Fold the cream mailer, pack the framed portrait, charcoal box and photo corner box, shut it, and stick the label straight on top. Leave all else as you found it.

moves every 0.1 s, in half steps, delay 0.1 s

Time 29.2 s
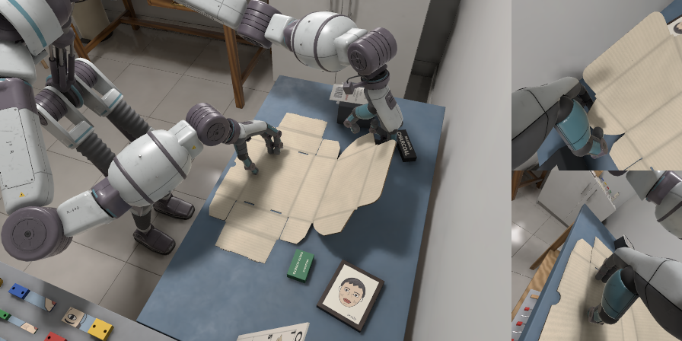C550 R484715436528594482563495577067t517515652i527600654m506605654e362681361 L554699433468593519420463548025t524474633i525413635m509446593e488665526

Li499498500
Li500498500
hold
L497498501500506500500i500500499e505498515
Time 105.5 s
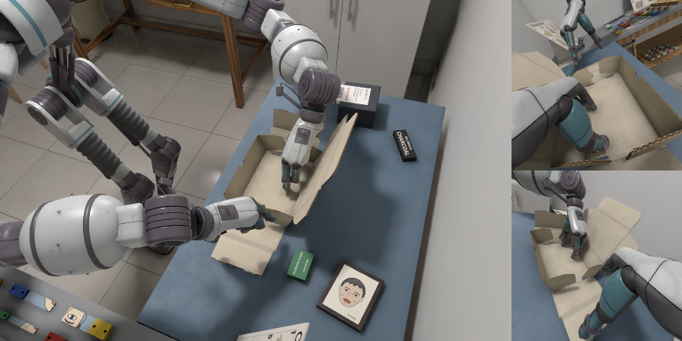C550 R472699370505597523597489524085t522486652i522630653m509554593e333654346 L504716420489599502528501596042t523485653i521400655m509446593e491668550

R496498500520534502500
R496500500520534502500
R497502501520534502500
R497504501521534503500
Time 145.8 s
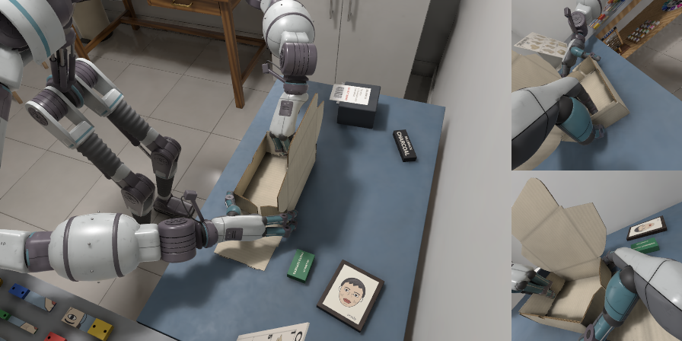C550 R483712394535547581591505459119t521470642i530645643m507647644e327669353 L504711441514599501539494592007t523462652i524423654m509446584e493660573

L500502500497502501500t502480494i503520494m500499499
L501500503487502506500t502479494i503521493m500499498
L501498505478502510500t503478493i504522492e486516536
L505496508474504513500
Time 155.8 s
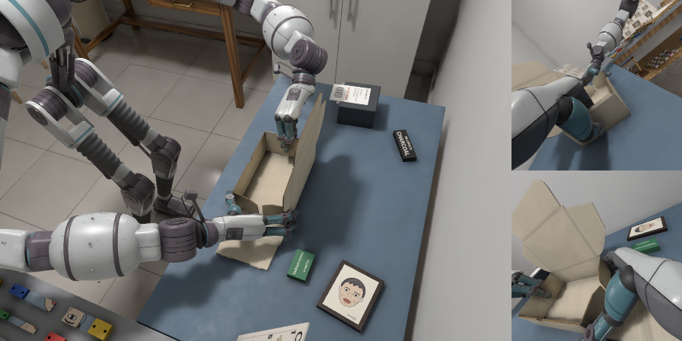C550 R483712394535547581591504459119t522469642i530647642m506647643e328669353 L504711444499593462539535585005t521458653i524425654m509440581e481675590

L500548500m500503500
L500550500506498501500
Ri499498501 L499550502
L499550502m500503500
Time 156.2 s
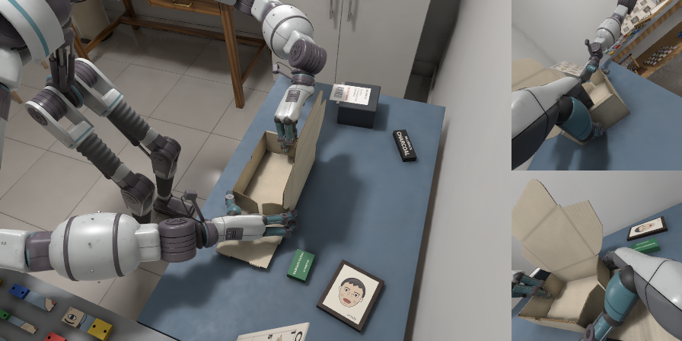C550 R483712394535547581591504459119t522469642i531647642m506647643e328669353 L504712444501594466539531587005t521458653i524427654m509440580e482674589

hold
L499552502m500503500
Lm500503500
L498552499m500503500
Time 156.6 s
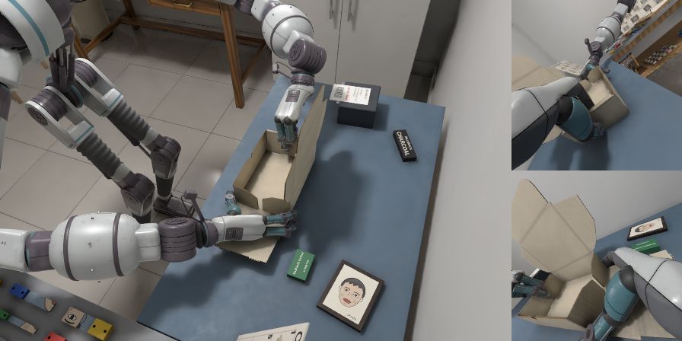C550 R483712394535547581591504459119t522469642i530646643m506647643e328669353 L505712444502594466539531587004t521459653i524427654m509442578e482674589

hold
hold
hold
Rm500500501 L498542499m500501502
L498534499t501494498m500502504
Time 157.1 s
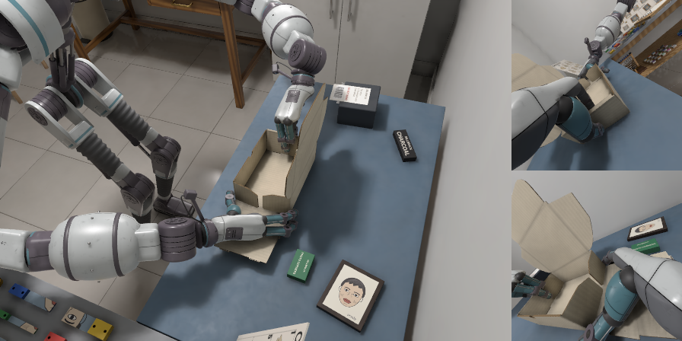C550 R483712394535547581591504459119t522469642i530646643m506647643e328669353 L505712444502594467539530587004t521460653i524427653m508443576e482673589

L498526499t500497499i499498501m500501506
Ri499499500 L499516497t501500500i499496501m500503513
L501508498500500504500t500501500m500503515
L502504497t500500501i500499501m500502514
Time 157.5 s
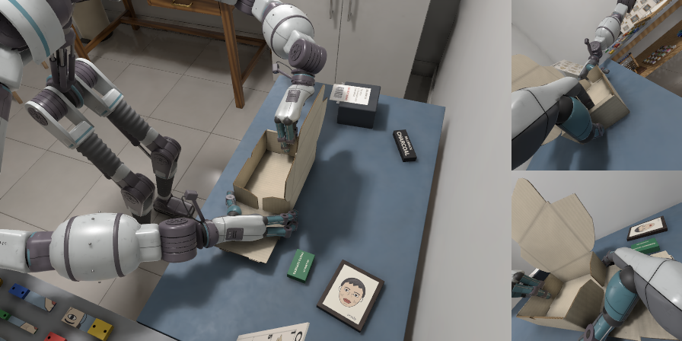C550 R483713394535547581591505459119t522469642i529645643m506647644e328669353 L504711444501594467539530587006t521460653i524425654m509443580e482673589

Ri500500501m500500499 L504508498t500499500i500503500m500500508
Lt500496499i500503499m500500504
L501510498t501486496i502512496m500499500
Rt500501500i501499500 Lt502476491i504523491m500500497
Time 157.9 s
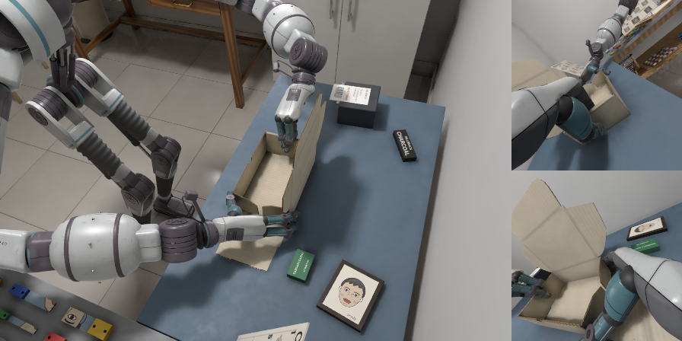C550 R483712394535547581591505459119t521469642i529647643m506647643e328669353 L505710444500594466538531587004t522459653i524424655m509446590e482673589

L500510500t504470488i506530487m500500496
Li505526488m500500496
Ri501499500 Lt503470487m500500496
Lm500500496
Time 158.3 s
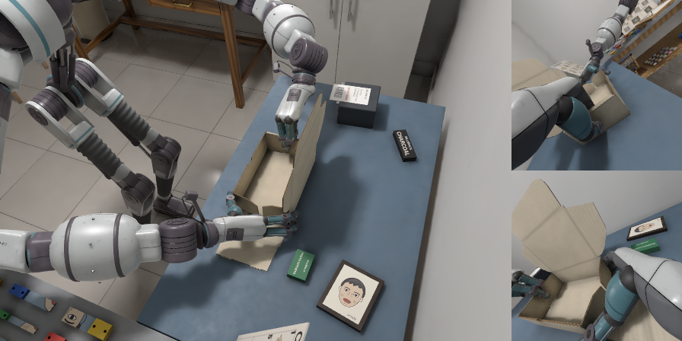C550 R483712394535547581591505459119t521469642i529647642m506647643e328669353 L505711444500594467538531587000t522454652i525430653m509445586e482673588

Li505525489m500500496
Ri501499501 Lt504472488m500500496
hold
Rt500499500
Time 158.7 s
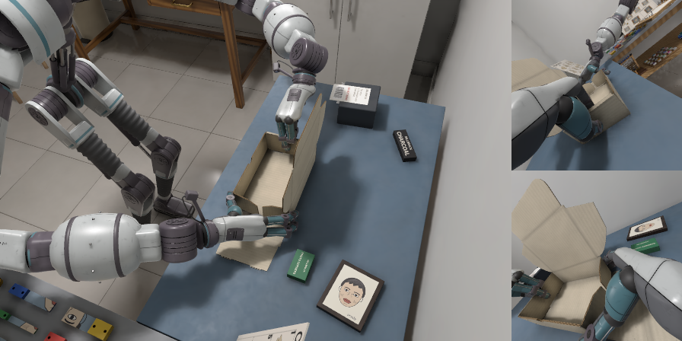C550 R483712394534547581591505459119t521469642i530646642m506647643e328669353 L505711444500594467538531587000t522453652i524430653m509445580e482673589

hold
L498510499t503478492i504520492m500499499
Rt501500500 L498516499t502483494i503515494
L498522499t502486495i502512495
L497526498t501489496i501511496
L498530496t501491497i501510497
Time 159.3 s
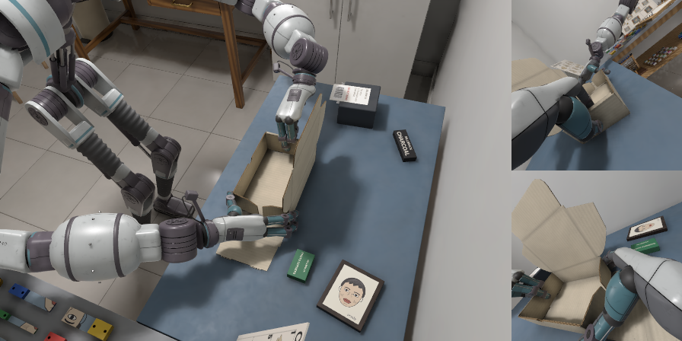C550 R483712394535547581591505459119t521469641i530647642m506647643e328669353 L505711444500594467538531587000t522452651i525428653m509444578e482673589

L498536496t501492498i501509498
L497540498t501493499i501508498
R503504499 L498544496t501494499
L497548498i501507497
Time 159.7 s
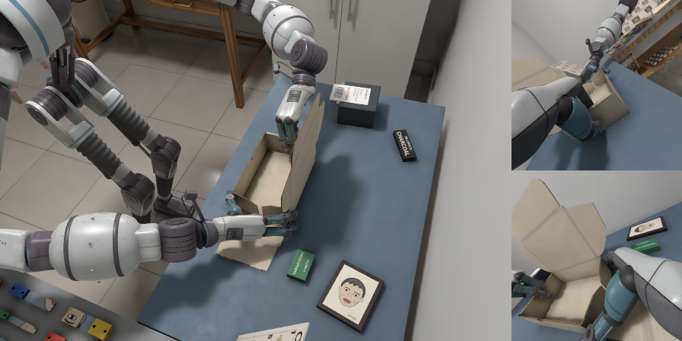C550 R483712394535547581591505459119t522469641i530647642m506647643e328669353 L505712444500594466538531587000t521453652i524428654m509443578e481674588

L498548499i501506498
L498548499t501493498
L498550499
Ri500498502
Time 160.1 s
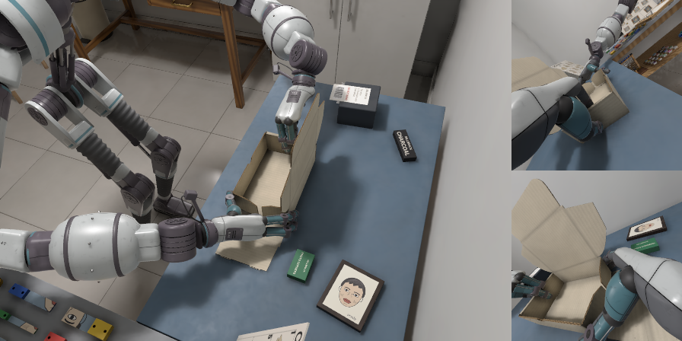C550 R483712394535547581591505458119t522469641i530647642m506647643e328669353 L505712444501594465539532587000t521454652i524428653m509442577e481675588

L498552499t501494498
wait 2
Rt500499499i501498500m500501499 L499538497t501495499i501504499m500501501
R504504498t500495497i501502496m500505496 L501524498t500498500i500501500m500500501
R495504481498498496500t500493494i501507492m500508494 L502510497t500501500i500499500
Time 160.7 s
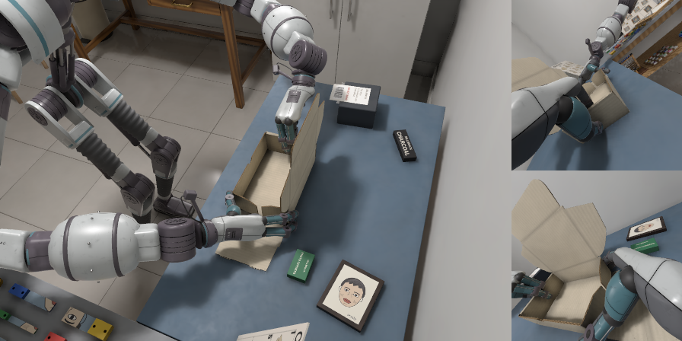C550 R483712394535547581591504458119t522469642i530647643m506648643e328669353 L505712444501594465539532587000t521454652i525428654m509442577e481675588

R486502461497496494500t500494494i500509492m500507495 L502494497503500502500t500500499i500501500
R477498445497496494500i499506496 L498468496513500498500t500500499i500500499
R472490437499498495500t500499498 L492442493522500494500t500499500
R469482431 L491434492528500491500t500502501i499498500m500501501
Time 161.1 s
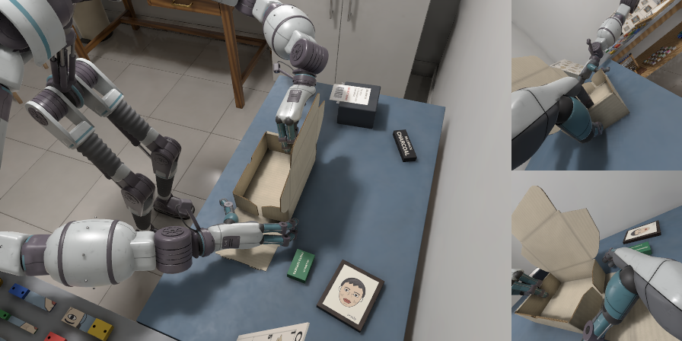C550 R481713387535547581592501460119t522461635i530655635m506656637e324671354 L505710444500595469538528588001t521456652i524427654m509442578e483673587

R468480432 L491446495529498490500t500507501i499494501m500501502e543436463
R480486456 L494450494529498490500t500513501i498488501m500500505
R494496483 L498454496528498489500t500514501i498487501m500501506
L499470497518498492500t500513500i498487500m500502509
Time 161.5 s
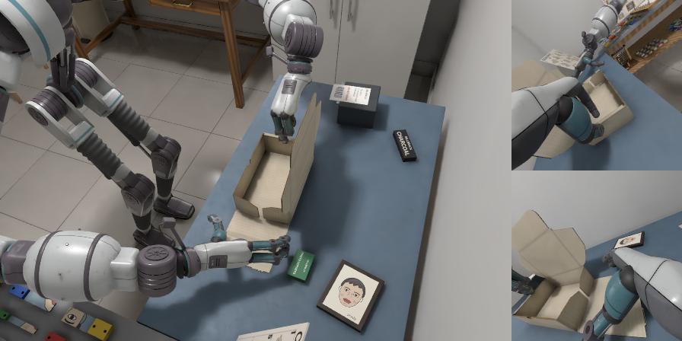C550 R475709375536547581592499460119t522461634i530656635m506656636e319669354 L503698443507599488539508592011t521463653i523420654m509443581e491661581

Lt500512500i499489500m500501505
L500500500t500512500i499489500m500501506
R499500502 L500500500t501512500i500489500m500501505
Lt500510500i500490500
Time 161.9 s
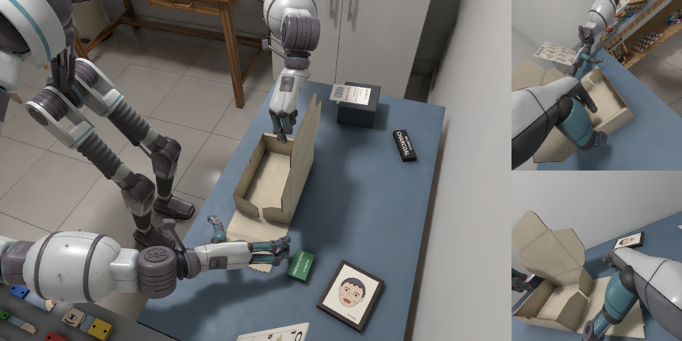C550 R475709375536547581592500460119t522461634i530656635m506656636e319669354 L503694443510599497538499592034t521479653i521404655m509445589e494656577

Li500494500
hold
hold
Lt500504501i501496501m499500505
Lt500511501i503488501m498496524
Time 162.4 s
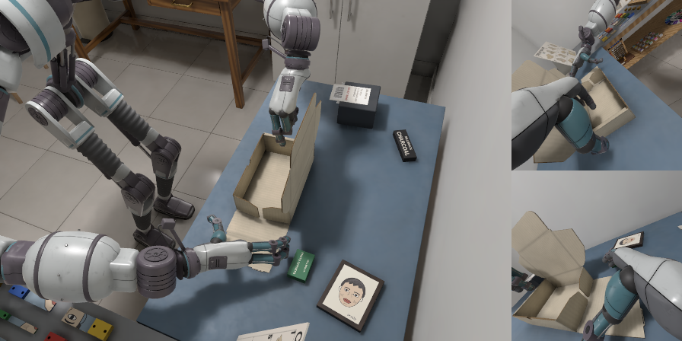C550 R475709375536547581592500460119t522461634i530656635m506656636e319669354 L503694443510599496538499592048t521489653i521395655m509446593e494656577

Lt500518500i506481500m497470550
Lt501519498i507482498m498442551
Lt501513498m499433532
Lm500455510
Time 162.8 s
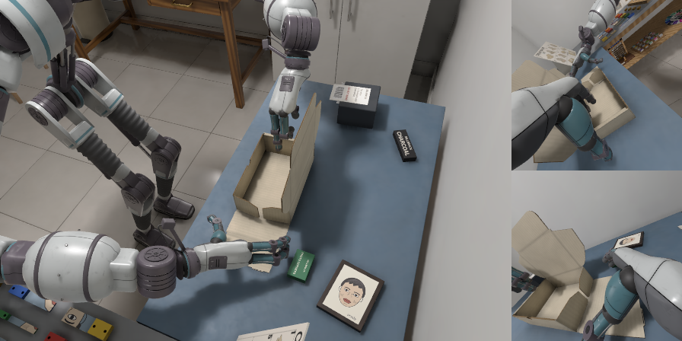C550 R475709375536547581592500460119t522461634i530656635m506656636e319669354 L503694443510599496538499592091t521507653i527375655m506417645e494656577

Lm500479500
Lm500493499
hold
Rt500502503i499496504m500491503
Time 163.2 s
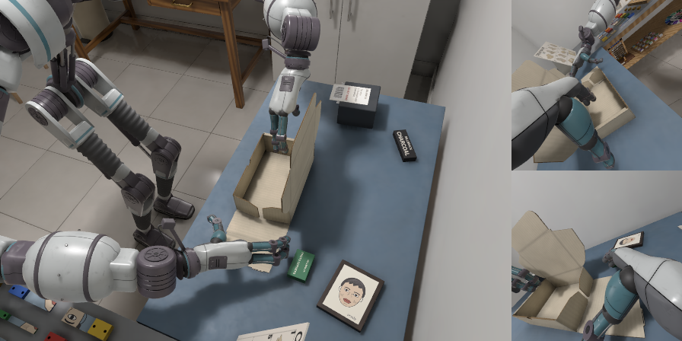C550 R475709375536547581592500460119t522461634i530656635m506656636e319669354 L503694443510599496538499592119t522514652i529371654m506371654e494656577

Rt503509509i496489511m499455506
Rt500517514i494481515m501416485
Rt499519513i494480513m502419463
Rt499516508i496484507m502452458
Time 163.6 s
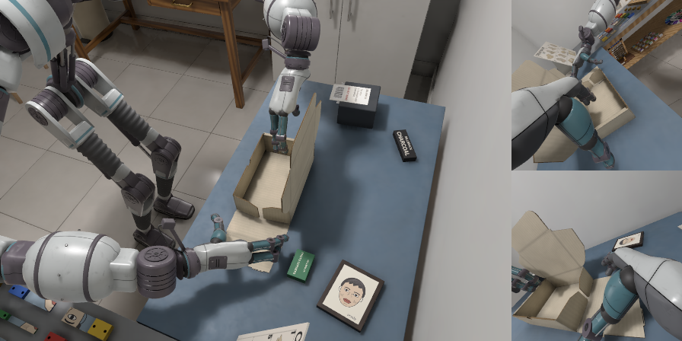C550 R475709375536547581592500460119t523470643i526646645m506604640e319669354 L503694443510599496538499592119t522514652i529371654m506370654e494656577

Rt500509504i498492503m501483474
Rm501496490
Rm501498493
hold
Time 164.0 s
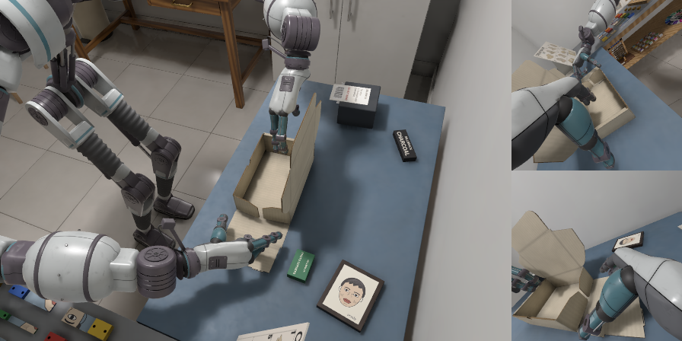C550 R475709375536547581592500460088t522485651i522630652m508556598e319669354 L503694443510599496538499592119t522514652i529371654m506370654e494656577

hold
hold
hold
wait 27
R501498494490488494500t499508502i499490502 L499500490499498502500t500497501i500503501m500504500
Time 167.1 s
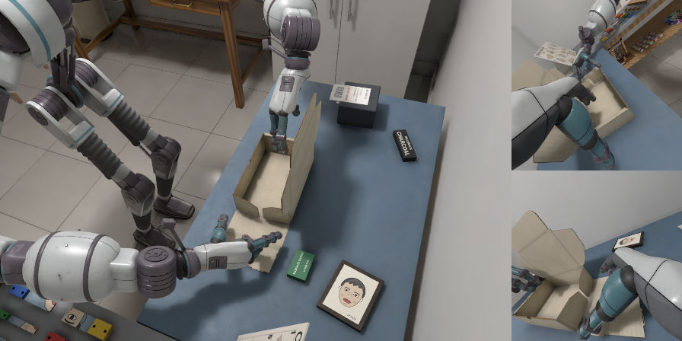C550 R475709375536547581592500460086t522486652i522630653m509555593e319669354 L503694443510599496538499592119t522514652i529371654m506370654e494656577

R502496489481476489500t499512502i499487502e523514504 L495500481500496504500t500494501i500506501m500507500
R503494488478472487500t500513501i500486501 L495500474500494504500t500491501i500509501m500510500
R504494489477472488500t500511500i501489500 L495500474501494503500t499490500i501510500m500510500
R502496489477472488500t500510500i500490500 L494500475501494503500t499490500i501510499m500510500
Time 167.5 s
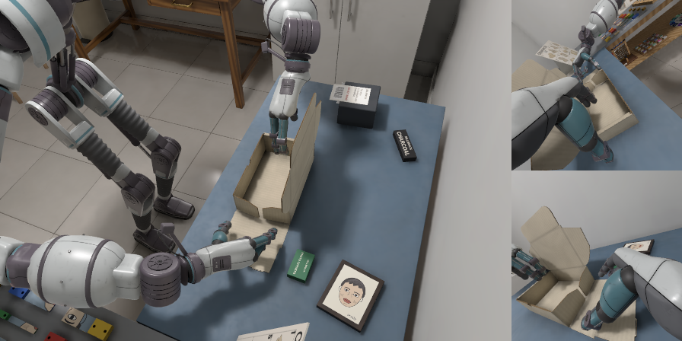C550 R475708373527555579596489475065t522499654i521614655m509555593e323671355 L503694439508600496535501593105t522505653i529380655m506379654e494657574

R503494490475472487500t500510500i500490498 L495498476500492504500t500490500i500510499m500510500
R502494489475472487500t500509499i500490492 L495500476500492504500t500490500i500509500m500511500
R503492488477472488500t500509493i502490487 L494500475500494504500t500489500i500506500m500511500
R502494489477470488500t502510486i503491484 L494500475500494504500t500490500i500506500m500505500
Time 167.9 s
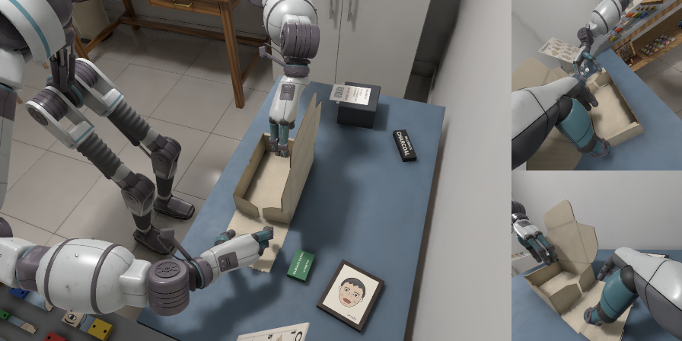C550 R475708371518566573597478497045t522512653i522599649m509555593e330673355 L501694434505600497531501595079t521492653i530393654m506393654e494658570

R503496490477470488500t502509484i501497492 L495500476500494504500t500496500i500505500m500505500
R502494492477472488500i501497495 L497502477501494503500t500497500i500505500
R501494491477472488500t501505493i501497498 L498502480501494503500t500495500i500504500
R499494490475472487500t500502499i500498499 L497504482500494504500t500501500i500501500
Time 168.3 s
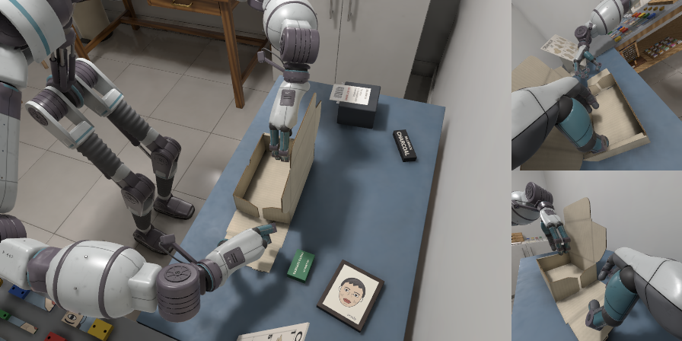C550 R475707368510576564593471520031t524522636i524592636m509555593e337674355 L500694429502600498527502596066t521485653i530399654m506399654e494658565

R501494491475472487500t500507499i501494499m500499497 L497506482500494504500t500498500i500502500m500501500
R502496492477472488500t500500498i500500499m500499500 L500516481501496503500t500501500i500499500
R502496492477472488500t500501499i500498498e532486493 L503524479
R500496493477470488500t500499499i500502500m500500502 L507538483500498500500i500499500
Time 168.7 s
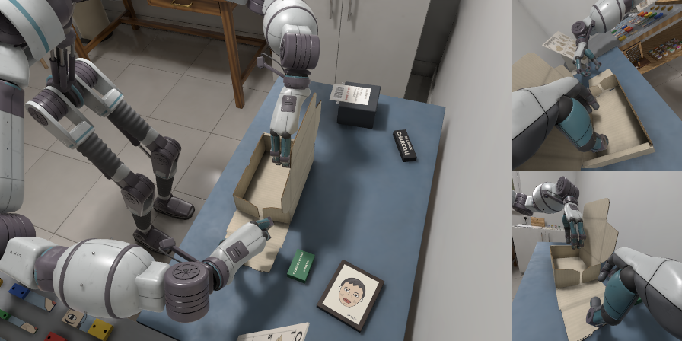C550 R475707366506586552584468543024t524527634i525589635m509554592e343673354 L500696426500600498523502597063t521484653i530400654m506400654e494659561

R498496492477472488500 L511544490e494512494
R499498495477472488500 L513554494e495516497
R500496496477472488500 L515554495
R500498496477472488500 L513558494
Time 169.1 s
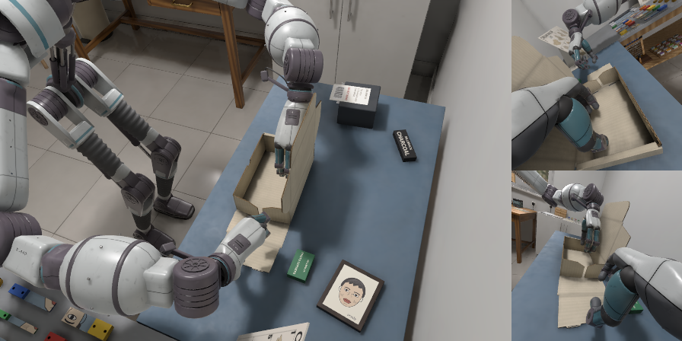C550 R475706364505593537571470564025t524526633i525590635m509554593e348670353 L502706423500600498523502597064t521484653i530400654m506400654e493662559

R500496496477472488500 L512552495
R499500495475472487500 L506544497
R498498496475470487500 L503528499
R498498496477472488500 L500514500
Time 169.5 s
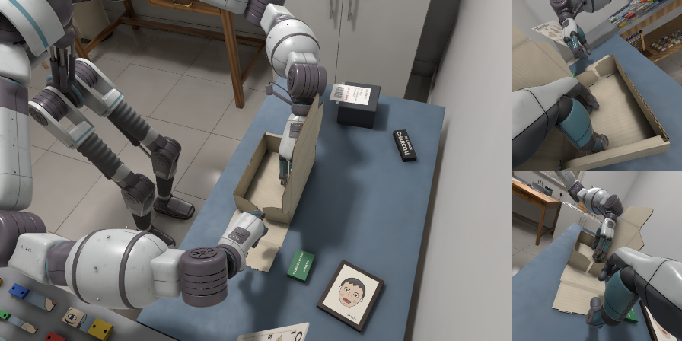C550 R475706362508597522554477581025t524526633i525590635m509554593e352669352 L504716422500600498523502597064t522484653i530400654m506400654e491667558

R499506495478474490500
R499530486486482496500
R499554478496490502500e516504505
R500562481500498507500 Lt500501500
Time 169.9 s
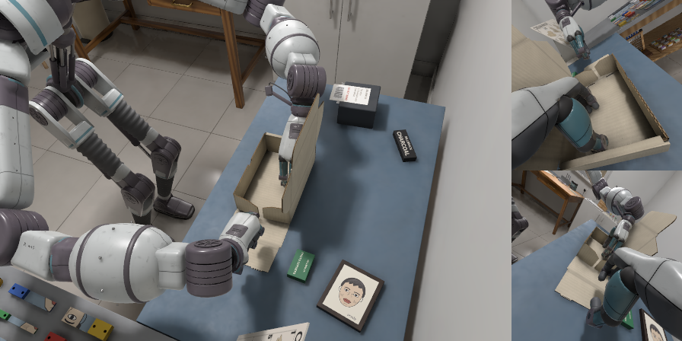C550 R474710360510599511539486591025t524526633i525590635m509554593e354668352 L504716423500600499523501597064t521484653i530399654m506400654e491667557

R502548492501500505500
R502528501 Lm500499500
hold
hold
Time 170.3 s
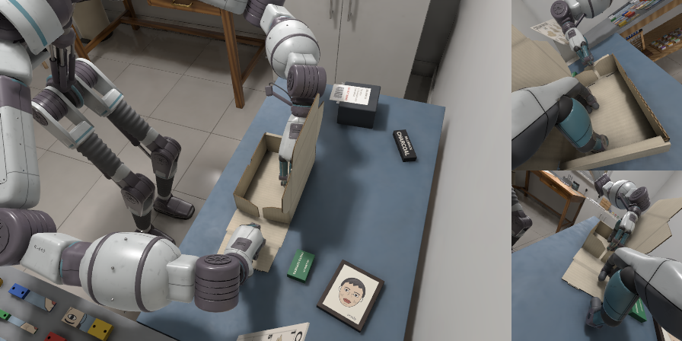C550 R474718359507599512539486591025t524526633i525590635m509554593e357670354 L504716422500600499523501597064t522484653i530400654m506400654e491667558

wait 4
R503500499
Li500500501
hold
hold
L500514500t499501501
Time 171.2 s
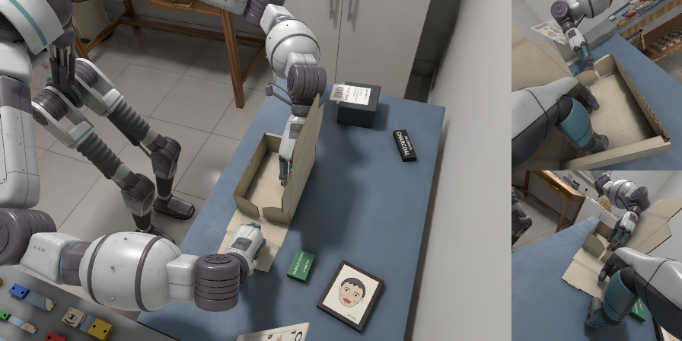C550 R474718359508599512539486591025t524526633i525590635m509554593e357670354 L504716422500600498523502597064t522484653i530400655m506399654e491667558

L500520500i500499500
L499526502
L499532502
L501538503i500498499
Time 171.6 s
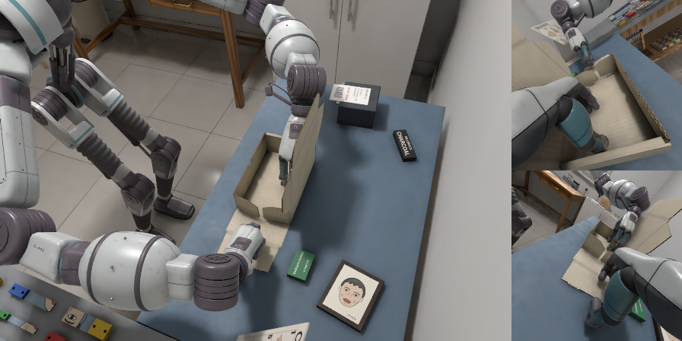C550 R474718359508599512539486591025t524526633i525590635m509554593e357670354 L504716422500600499522501597064t521485654i530401655m506399654e491667557

L501542503
L501544503
hold
hold
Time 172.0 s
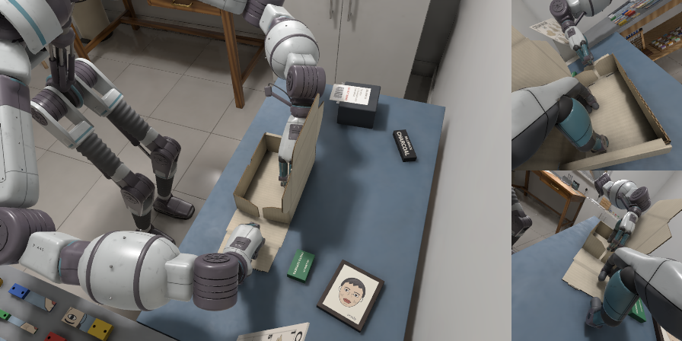C550 R474718359508599512539486591025t524526633i525590635m509554593e357670354 L504716422501600500522500597065t521485654i530401654m506400654e491667556

R505506499501500503500 L502546504t500499500i500497501
R504510500 L502548504
R504514500502502501500 L502550504m499500501
R504516500 Li500496501
R504516500 Lt500498500
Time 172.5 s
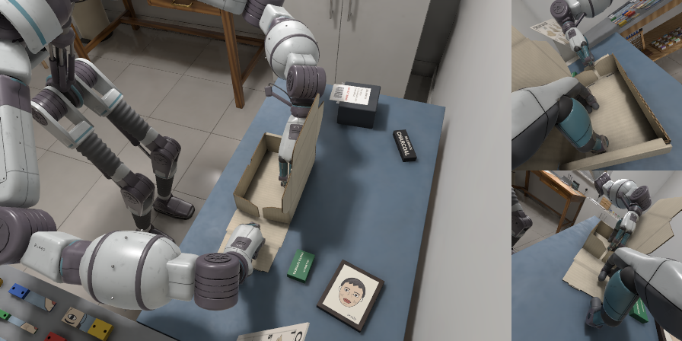C550 R474719359507599512540486591025t524526633i525590635m509554593e357670354 L504716422500600499523501597065t521486653i530401654m506400654e491667556

R506514501499502502500 Lm500499501
hold
R505506496502500501500 Lt500497500i501495501
hold
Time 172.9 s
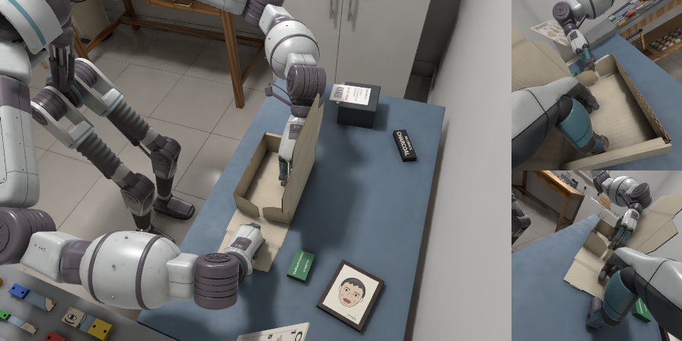C550 R474720360507599512541487590025t524526633i525590635m509554593e357671354 L504716422500600498523501597065t521486653i530401654m506400654e491667557

L501550503
R506506497 Lt500497501i500495501
hold
Li500494500m499499500
R507506500t501499501 Lt500497501
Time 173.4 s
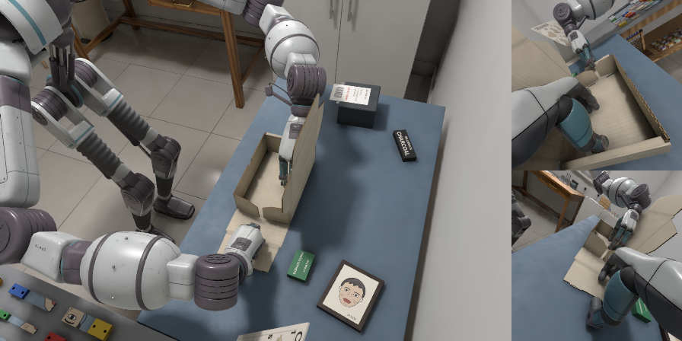C550 R474720360507599513541486590025t524527633i525590635m509554593e357671354 L504716422500600498523502597065t521485653i530401655m506399655e491667557

R511506504
R515508509t500499501
R516510512 Lt500497500i501494500
R514510511
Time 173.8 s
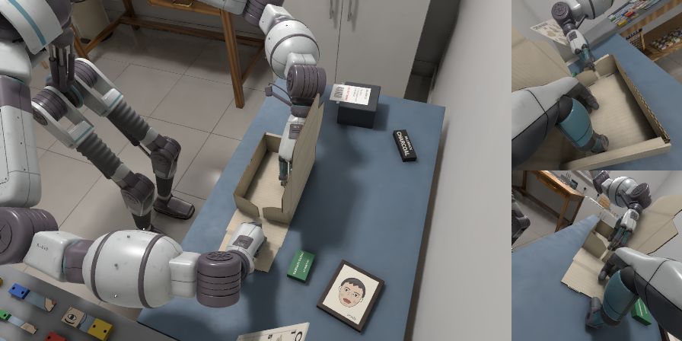C550 R475720361507599513541486590026t525526634i525590635m509554593e358671355 L504716422501600499523501597065t521485653i530400655m506399654e491667557

R512512507 Lt500497500
R509510505503500499500
R508504502509500496500t499502499 Li501493501
R506498501517500494500 Lt500496501
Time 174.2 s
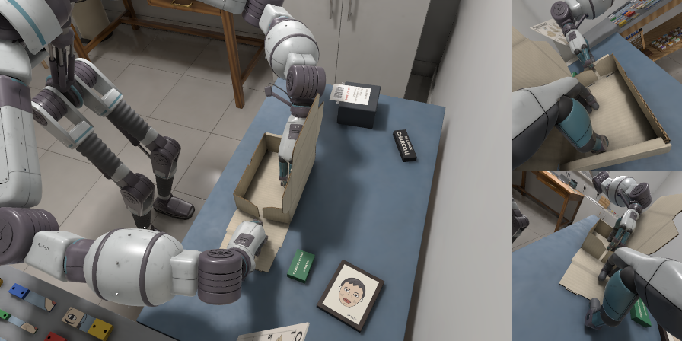C550 R475720362507599513541486590028t525524634i525590635m509554593e358672355 L504716422501600499523501597065t521485653i530400654m506399654e491667557

R507494500522500490500t499503498
R507490500523500488500 Lm500500501
R506486501527500486500t498504498 Lt500496500
R508484502529498487500t498504498
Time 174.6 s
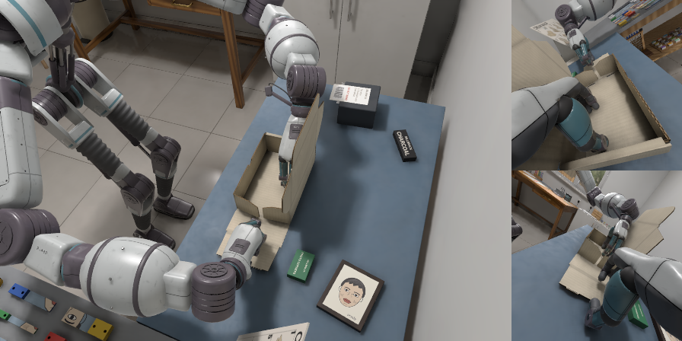C550 R475717362514595526539470587027t525524634i525590635m509554593e357674356 L504716422501600499522501597065t521485654i530400655m505399655e491667557

R509484505527498486500
R510482506523498488500t499504498 Li501492500
R510482511519498491500t498504499 Lt500495500
R513484517514500492500 Li500492500
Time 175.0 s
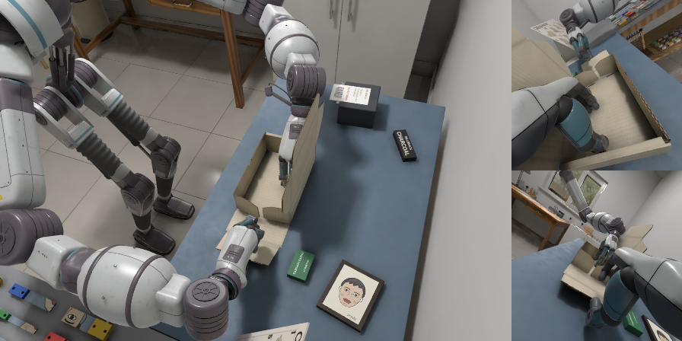C550 R475711363522588542535453581025t524526632i525590635m509554593e357677358 L504716422501600499522501597065t522485653i530399655m506399655e491667557

R516486521509500493500
R516492521e499502502
R514500515504498498500e502500501
Rt500501501 L501552503t500495500i500496500m501500500
